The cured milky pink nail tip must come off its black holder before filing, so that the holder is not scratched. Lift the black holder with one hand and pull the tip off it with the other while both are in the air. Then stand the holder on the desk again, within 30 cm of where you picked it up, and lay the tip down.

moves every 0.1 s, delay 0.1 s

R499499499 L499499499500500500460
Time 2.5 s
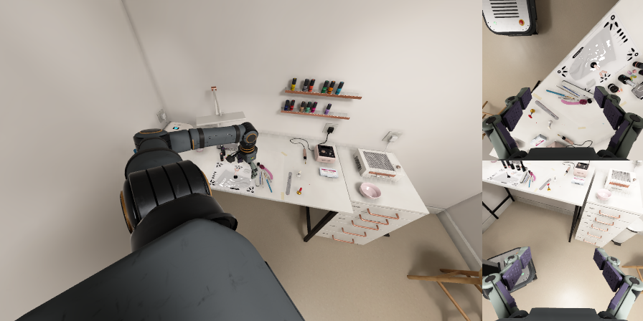C548 R630647225491562578599500512106e565601140 L504657372500600500445500584106e434582334

L498501501501499500460
L498505503502497499460
L496511506504493498460
L495518510506489497460
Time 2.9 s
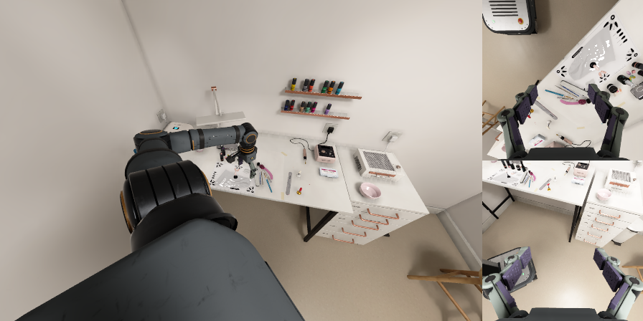C548 R630647225491562578599500512106e565601140 L504658372500600501444499583082e434583334

L493523514508486496467
L491528517510484495500
L489530518511482494500
L488530518511481494500
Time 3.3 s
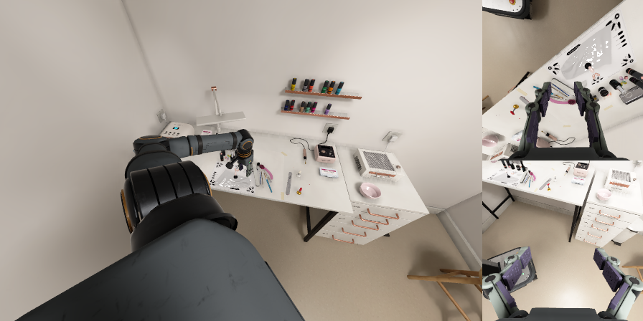C548 R630647225491562578599500512106e565601140 L502666377504599511431495572042e433586332

L487530518511481493500
L487529518511482493500
L485529518512482493500
L485528517512481493500
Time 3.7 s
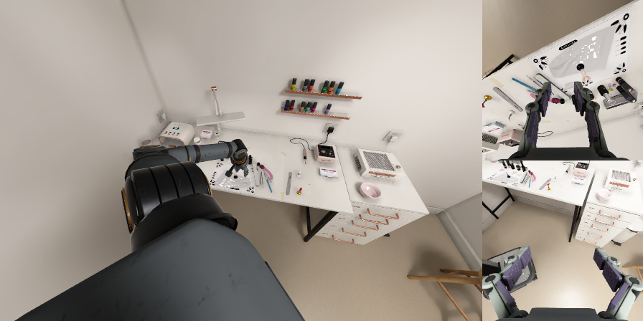C548 R630646225491562578599500512106e566601140 L498677384508597524417493555042e431591327

L483528517512481492500
L483527516512482492500
L483526515511483492500
L483523514510484493500
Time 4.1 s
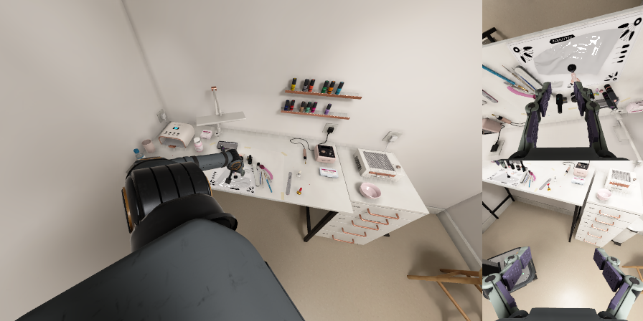C548 R630646225491562578599500512106e566601140 L492686390509592538406495535042e431598322

L485519512509486493500
L488514509507489495500
L492509505505493496500
hold
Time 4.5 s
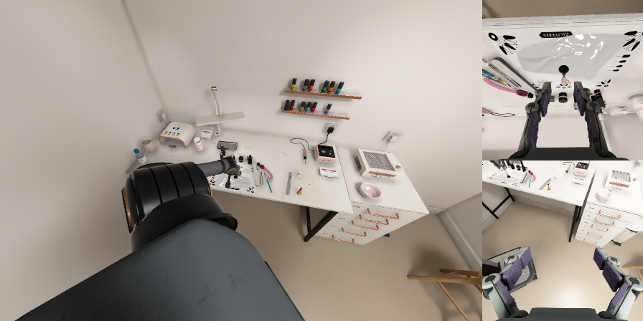C548 R630646225491562578599500512106e566601140 L488693394509587548402499520042e432603317

hold
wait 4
L499498499
hold
hold
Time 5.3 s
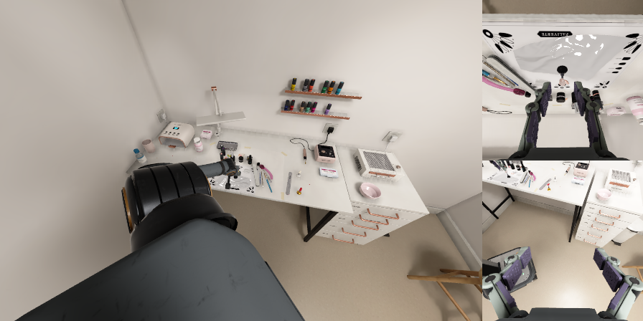C548 R630647225491562578599500512106e566601140 L487694394509587549402500518042e432604316

hold
L499503500502499500496
L500507501505498500500
L500512502509498499500
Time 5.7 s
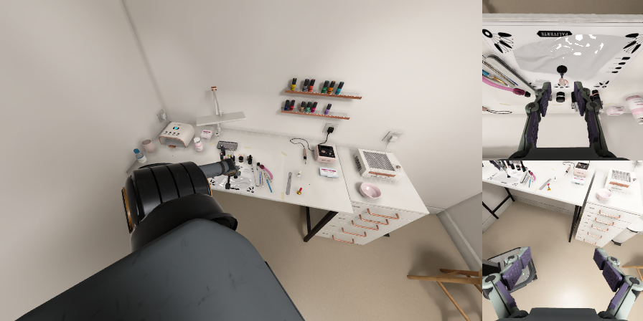C548 R630647225491562578599500512106e566601140 L487694394509586550402500517042e432604316

L501515503512497498500
L501517503513497498500
L501519504513497498500
L502519505513498498500
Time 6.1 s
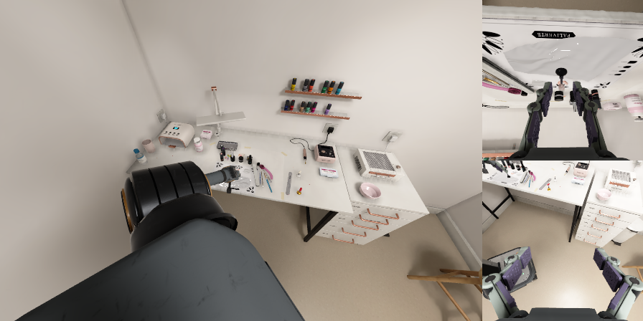C548 R630646225491562578599500512106e566601140 L487699396508579561401500514038e436610311

L502518506511498498500
L502515508
L501512509
L500507507502500500500
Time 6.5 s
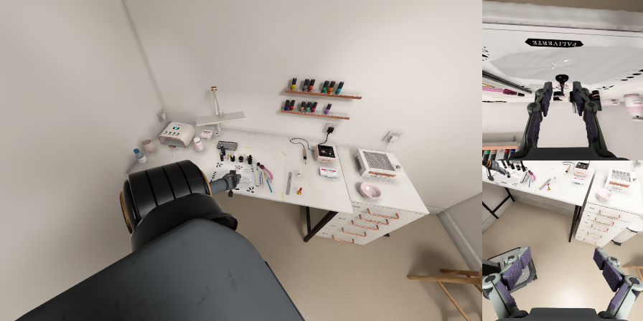C548 R630647225491562578599500512106e566601140 L488705398509571569401500512038e443616307

L500503503501500500500
hold
hold
L500501500
L500502500500500500480
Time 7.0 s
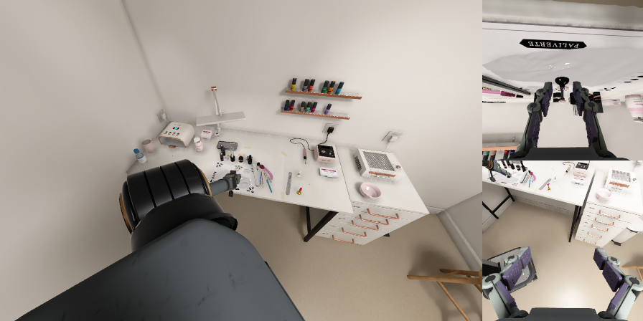C548 R630647225491562578599500512106e565601140 L488707400508571570401500512038e446617307

L500502500
hold
hold
hold
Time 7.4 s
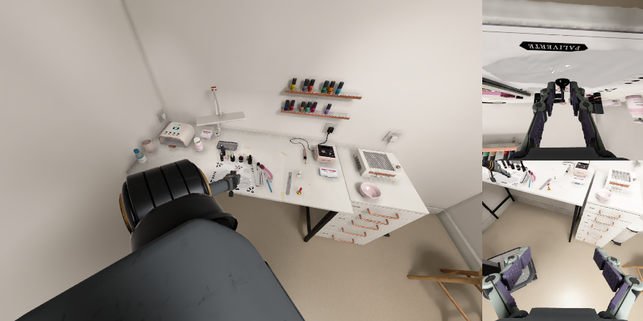C548 R630647225491562578599500512106e565601140 L488708400508571570401500512026e447617307

hold
L499498499
L499491498500500500490
L500482495
L504471488499502500500
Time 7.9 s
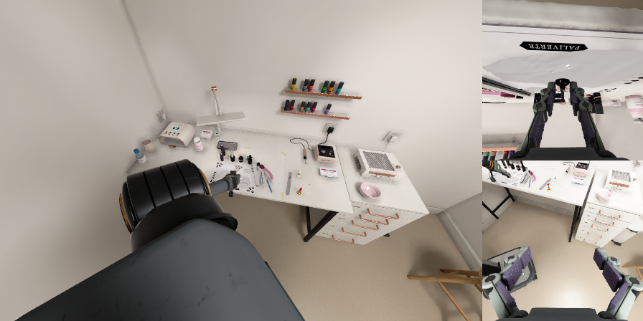C548 R630647225491562578599500512106e565601140 L488707399508571570401500512025e446617307

L512464480498506499500
L525464470497512499500
L538469462495517499500
L547474456494521498500
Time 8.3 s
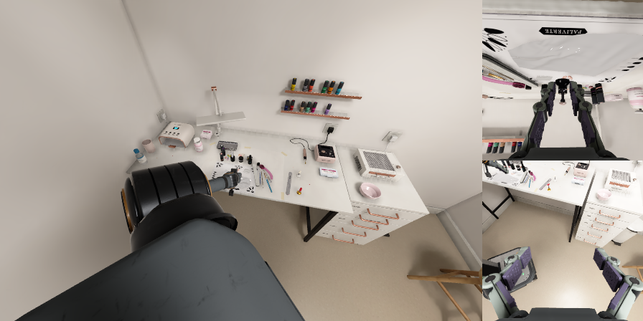C548 R630646225491562578599500512106e566601140 L492697394512572568402501517025e436612307

L551477454493523498500
L551477452493523497500
L550476452493524497500
L548475451493524497500
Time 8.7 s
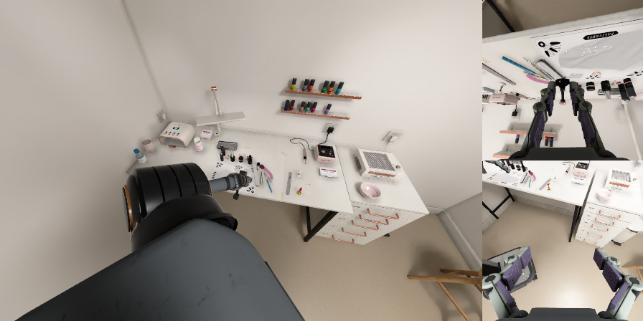C548 R630647225491562578599500512106e565601140 L508689379529576558408504540025e431610305

R498499500500500500460 L547474451493524497500
R495498504502499502460 L546473450493524496500
R491497509504498504460 L544472450493524496500
R484495516506496508460 L542471449493524496500
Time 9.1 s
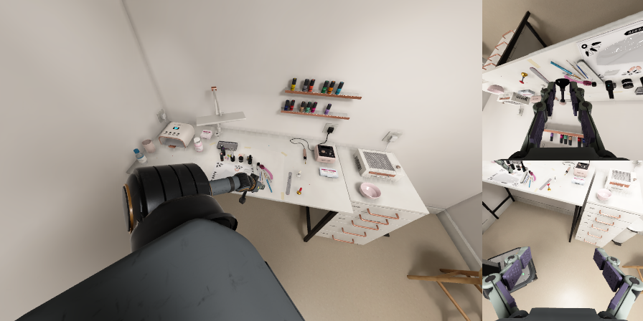C548 R630647225490562578599500512104e566602140 L524680363545579542422510562025e430609304

R478494523509494511460 L541470449493524495500
R472492530511492514460 L539469450493524495500
R469490534513491516460 L536469451493524494500
R467490535513491517471 L534469451493525494500
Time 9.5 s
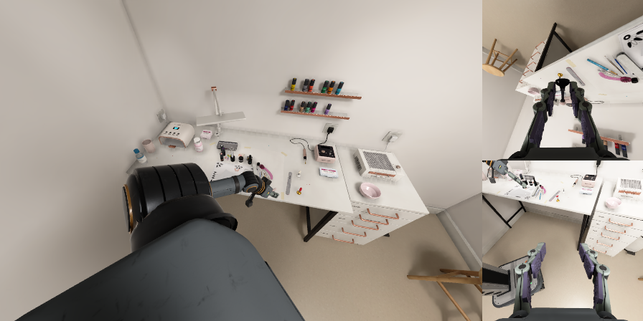C548 R624645232479553582598510518054e565607146 L537671346557579523442519579025e431611303

R466490535513491517500 L532469451493524494500
R466489535514490517500 L530468452493524493500
R466489535514490517500 L528468453493524493500
R467488535514490517500 L525468454494524492500
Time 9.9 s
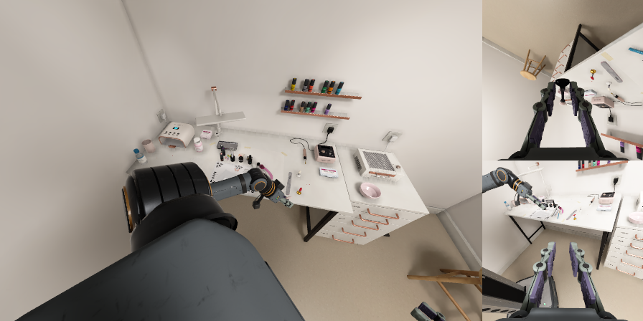C548 R613642244462534586592525531025e563615158 L548661330565576500467528590025e436615301

R467488535513490517500 L524468454494524492500
R467489535513490517500 L522468455494523491500
R466489535513490517500 L520468456493523491500
R466488534513490518500 L518468458493523491500
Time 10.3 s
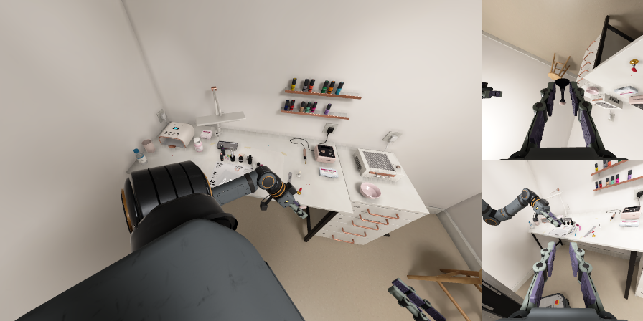C548 R602639256447511584581536546025e560621172 L557651315568570478494536593025e443620297

R466487534513490518500 L517468459493523490500
R466487534513490517500 L516469460494523490500
R466487533513490517500 L515470461494522490500
R468488531512491516500 L513472464494520491500
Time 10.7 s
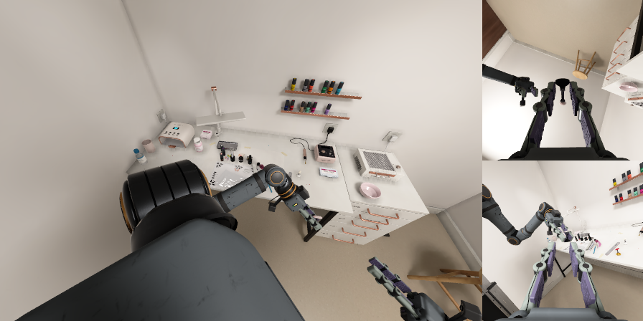C548 R591635268438486577567543561025e557624186 L562641301566560455522542588025e453624292

R472488527511492514500 L511475468494518492500
R478490521508494511500 L508480475495515493500
R484493515506496507500 L505485482496511495500
R490496508503497504500 L503491489
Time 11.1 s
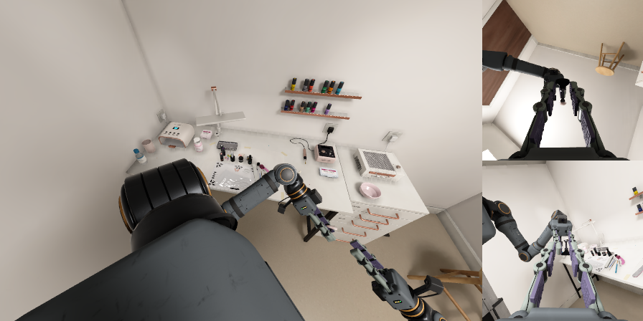C548 R582632277435467569554545572025e553624198 L566633291561552440542544580025e464627287

hold
hold
hold
hold
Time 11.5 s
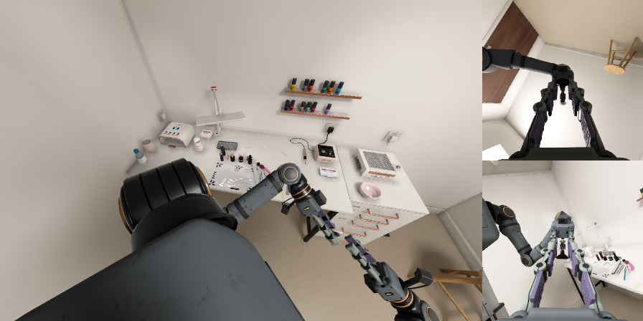C548 R579630280435461565549544575025e553624201 L567631287558548434549545575025e467628286

hold
hold
R499498498
hold
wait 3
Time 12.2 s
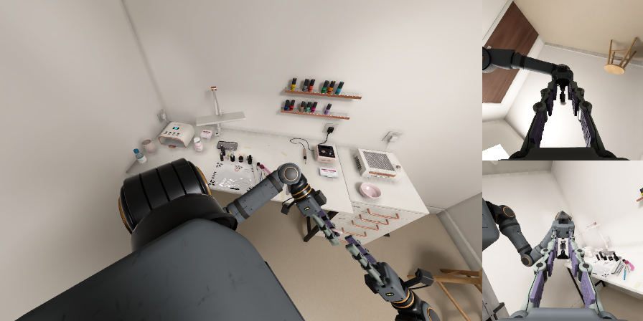C548 R579630280435462565549544575025e552624200 L567631287558548434549545575025e467628286

R495497504500500500497
R491494509
R488492512
R487491513
R488492511
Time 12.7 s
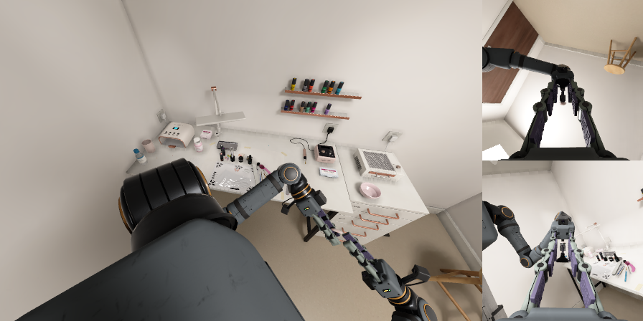C548 R577629282435462565549545575022e550624201 L567631287558548434549545575025e467628286

R491493508
R494496504
hold
hold
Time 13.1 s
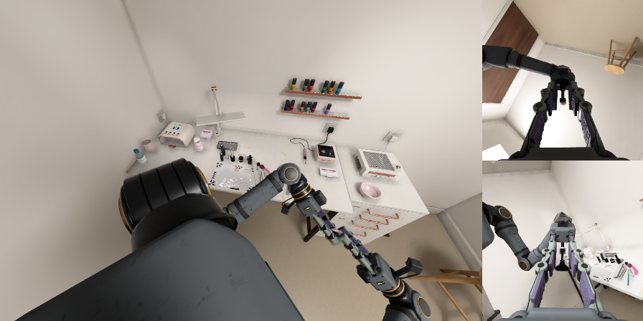C548 R574627285435462565549544575022e548624203 L567631287558548434549545575025e467628286

hold
R499499499500500500486
hold
hold
hold
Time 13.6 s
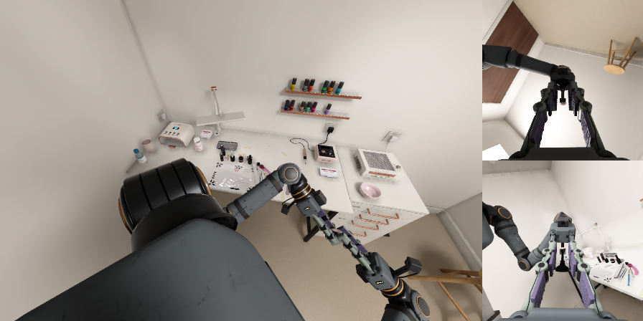C548 R574627285435462565549545575018e547624203 L567631287558548434549545575025e467628286

hold
hold
R499498500500500500497
L499500499
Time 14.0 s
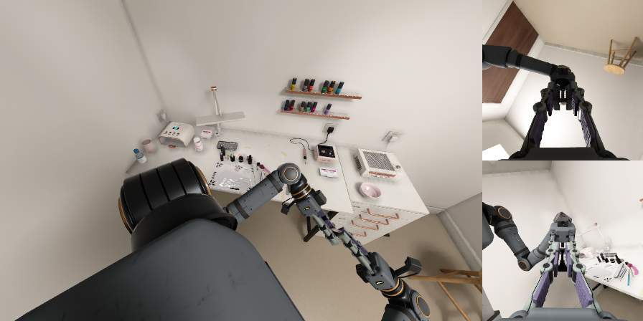C548 R574627285435462565549545575010e547624203 L567631287558548434549545575025e467628286

R499496501 L499501498
R499495501500500500504 L499502498
hold
hold
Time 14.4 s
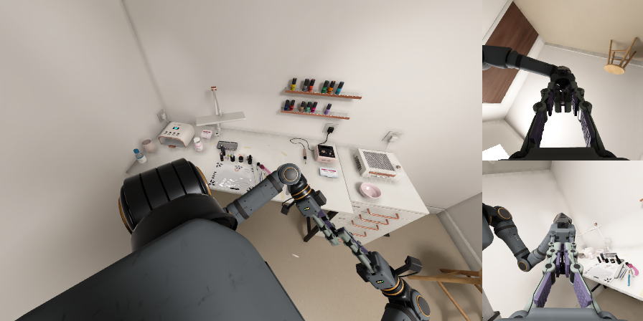C548 R574626286435462565549545575004e547624203 L567631287558548434549545575025e467628286

hold
hold
hold
hold
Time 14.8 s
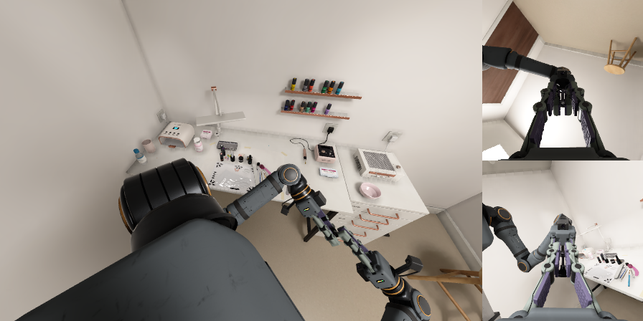C548 R574626286435462565549545575007e547624203 L567632287558548434549545575025e467628285

hold
hold
hold
hold
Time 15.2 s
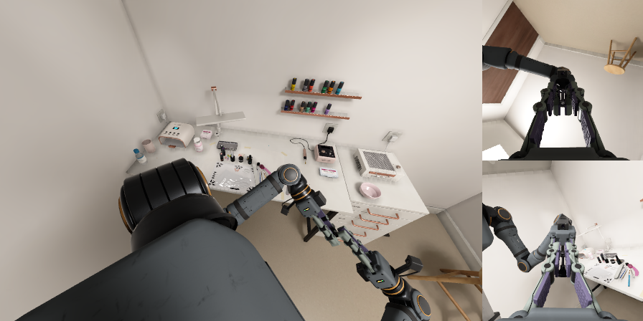C548 R574626286435462565549545575007e547624203 L567632287558548434549545575025e467628285

hold
hold
R500499498500500500504 L498499500
R504502494 L493498504
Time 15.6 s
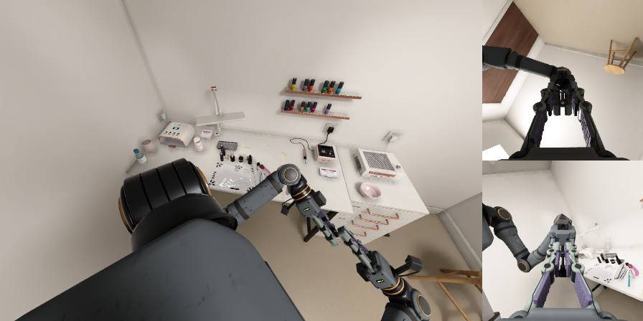C548 R574626286435462565549545575007e547624203 L567632287558548434549545575025e467628285

R510505489500500499500 L488499510501498501500
R518509480498502497500 L484505519502494503500
R524512474496503494540 L484512526504489505500
R529513468492506489540 L485519531505484507500
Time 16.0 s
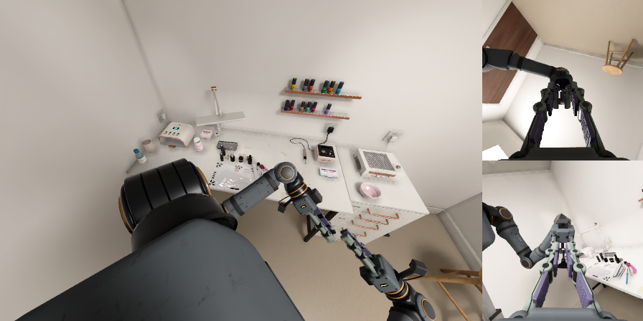C548 R577627283435463566550545574011e550624202 L564632290559549436546545577025e462627290

R531513466490508486540 L487524533506481508500
R532512464488509484540 L487527535506479508500
R531512464488509484540 L487528536506478509500
R531511465488509483540 L485529538507478509500
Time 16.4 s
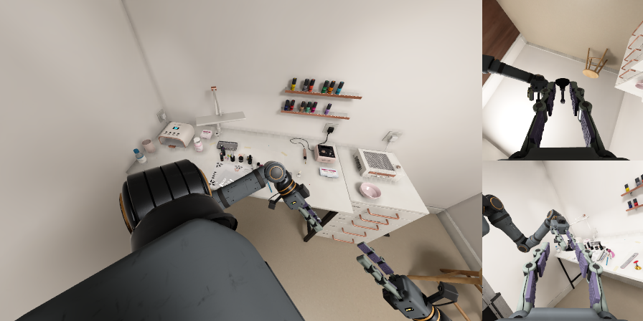C548 R587632272436479574562544565055e555624190 L560639301565558451527543586025e450622298

R531511466488510483537 L484529539507478509500
R531511465488510483500 L482529541507478508500
R531511465488510483500 L481529542506478508500
R530511464487509484500 L479530543506477508500
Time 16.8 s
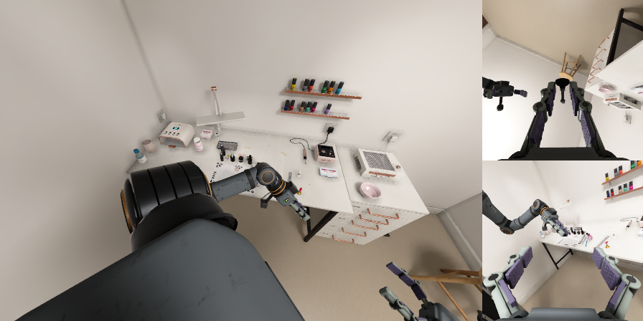C548 R598636261443503582576539551106e559622177 L555649315568568472500538592025e440617302

R531510465487509484500 L477530543506477507500
R531510465487509483500 L475530544506477507500
R531509465488509483500 L473529545507477506500
R530509464487509483500 L470529546507477506500
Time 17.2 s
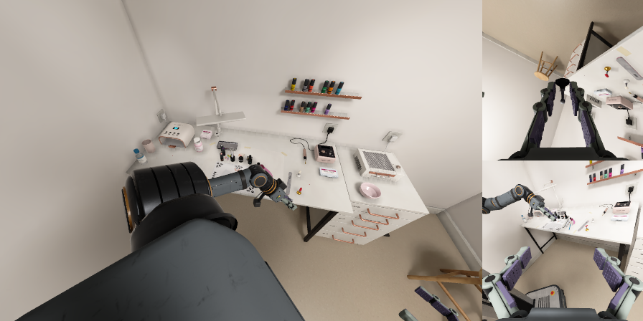C548 R607640251453523585587532539106e562618163 L549658327567574491476532592025e434612305

R530509464487509483500 L468529547507477506500
R530509464487509483500 L466529547507476505500
R531509464488509484500 L464529548506476505500
R528508467488509485500 L462528548507476505500
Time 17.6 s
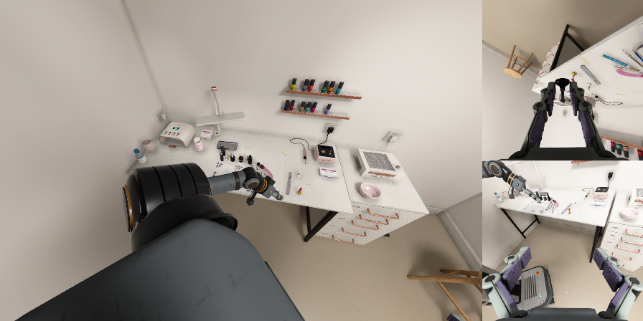C548 R618643239469544584595518526106e564611151 L540668343561578514452523584025e430608307

R525506470489507486500 L460528548507476505500
R519504477492506489500 L458527548507476504500
R513503484494504492500 L456527548507476504500
R507502491 L454525547507476503500
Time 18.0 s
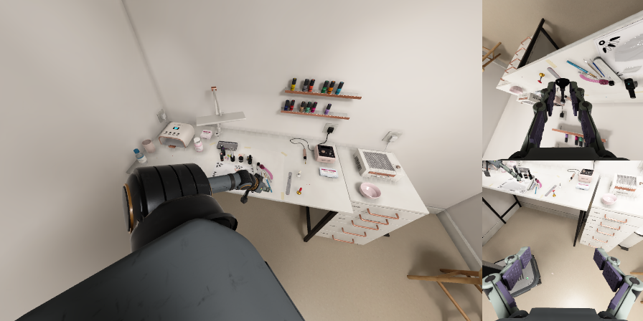C548 R627646228485559580599504515106e565603142 L528677359551579534430515570025e429607307

L452525547507476503500
L451524546507476503500
L450523546508476503500
L449522545508476503500
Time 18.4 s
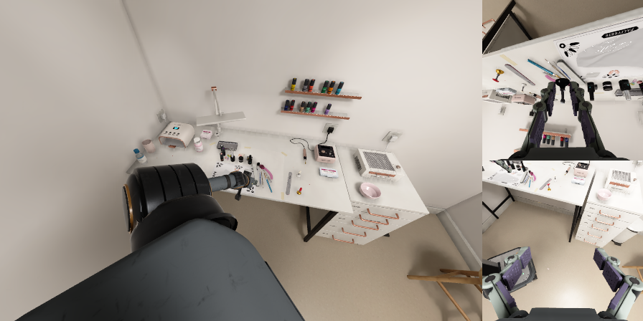C548 R630647225491562578599500512106e566601140 L511687377534577553412507546025e430608307

L450521543508477502500
L454522539507479502500
L461524534505482502500
L474528525504488502500
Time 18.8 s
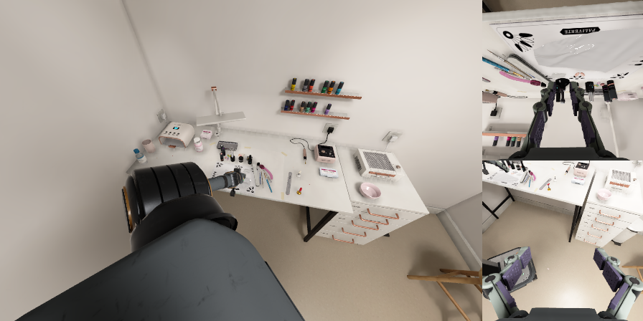C548 R630647225491562578599500512106e566601140 L495694392517573567403502523025e434611307

L486531516502493501500
L495527508
L499521503
L500514500
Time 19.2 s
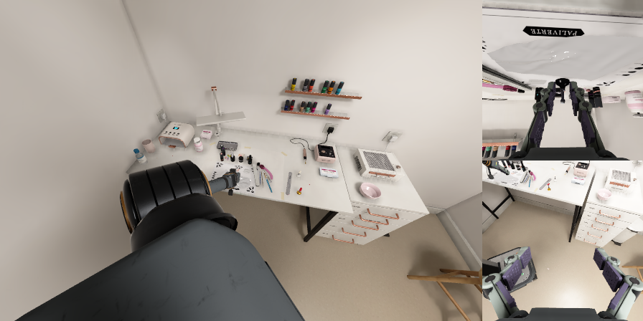C548 R630647225491562578599500512106e566601140 L488704400509570570401500513025e443616307

L500508499
L500504498
hold
L499500499
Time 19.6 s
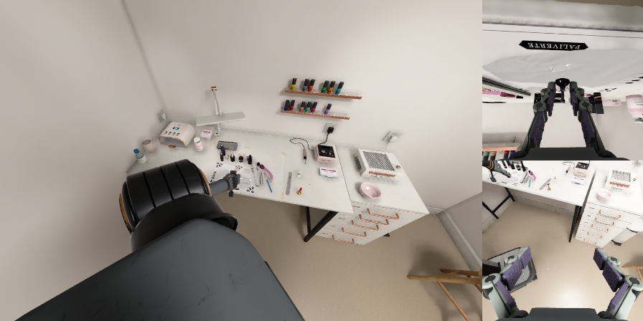C548 R630647225491562578599500512106e565601140 L489708400509571570401500512025e447617307

hold
hold
L499500500500500500514
hold
hold
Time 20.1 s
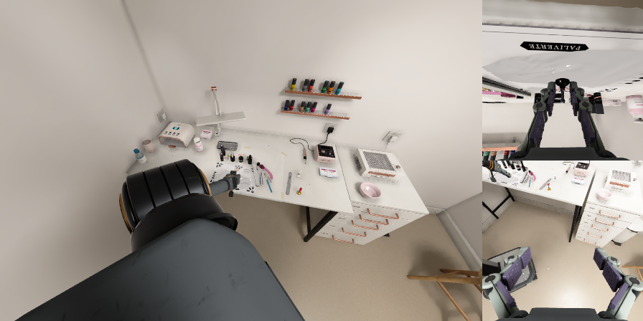C548 R630647225491562578599500512106e565601140 L488708400509571570401500512027e447617307

hold
hold
hold
R497501500500499499460 L499495498
R494505502499497499460 L499488495
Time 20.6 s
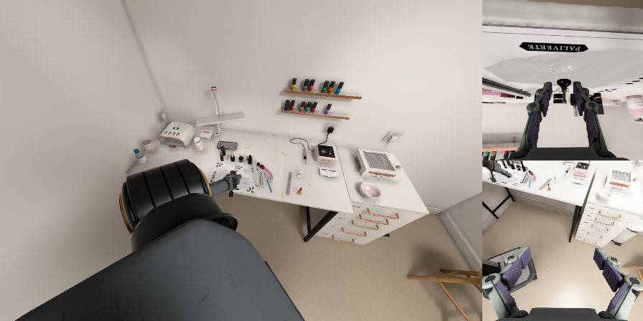C548 R630647225491562578599500512106e566601140 L489708400509571570401500512039e447618307

R488512504497494498460 L499477490
R482519507496490497460 L500466484500501500500
R476526510494486495460 L509463475498506499500
R471531512493483495462 L523467466496512499500
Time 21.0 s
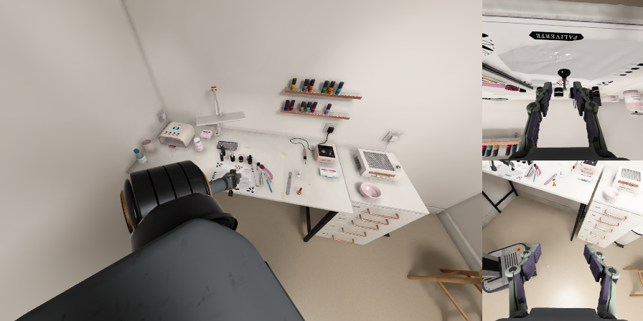C548 R626651227486565575598498520070e564604142 L489700396509571570401500513039e440615306

R468534514492481494500 L535474459494518499500
R467535514492481494500 L543480455493522499500
R467536515492480494500 L545483453492523498500
R467536514491480494500 L546483452492524498500
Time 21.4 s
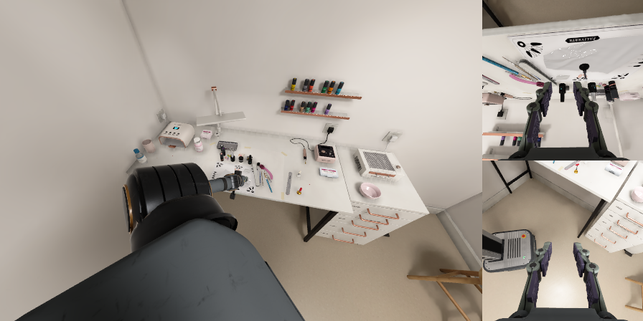C548 R616663231476572565591494541040e560614152 L500691383523575562405502532039e430609306

R467535514491480494500 L544482451492524497500
R467534514491480494500 L544481451493524497500
R467533514491481494500 L542480450493524496500
R467532514491480494500 L541479450493524496500
